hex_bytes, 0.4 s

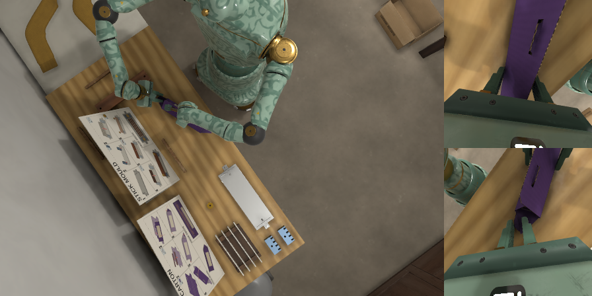R -274 1485 311, 52 85 1, -6 5 -100, 18. L -153 1504 224, -11 99 6, 53 1 85, 55. Base. Camera 1528, 1 100 5, 100 -1 0

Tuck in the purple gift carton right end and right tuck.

81887C7D7A7587D9F6D75800800800800800800A33800800800
